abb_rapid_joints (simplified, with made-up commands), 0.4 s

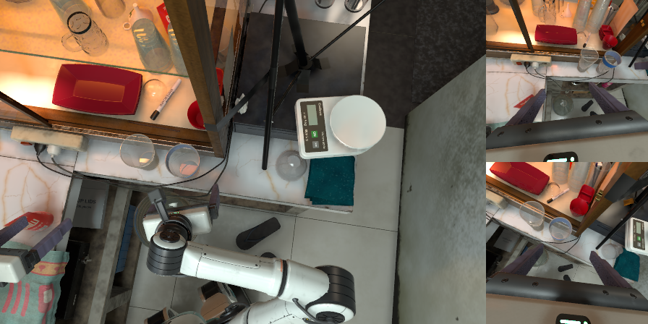R joints 0 137 42 116 -60 89 -113, 382 -295 249, 42 -26 -87, -37 -92 10, 119. L joints 145 32 -111 96 -50 59 -150, 488 29 260, 40 -47 -78, -53 -82 22, 110. Torso joints 369. Camera 225 -353 1136, 18 -10 -98, -50 -87 0
T_ROB_R: MoveAbsJ [-0.1,137.5,41.9,115.7,-59.5,89.1,-113.0], v10, fine, tool0;
T_ROB_R: g_MoveTo 119.0;
T_ROB_L: MoveAbsJ [144.7,32.5,-111.4,95.8,-50.4,59.2,-150.1], v10, fine, tool0;
T_ROB_L: g_MoveTo 110.0;
Set_torso [369.1];

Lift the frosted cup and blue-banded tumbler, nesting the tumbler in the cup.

T_ROB_R: MoveAbsJ [-7.0,139.1,46.3,124.6,-73.4,85.8,-92.2], v150, fine, tool0;
T_ROB_L: MoveAbsJ [135.0,33.0,-113.7,103.6,-63.0,34.6,-154.9], v300, fine, tool0;
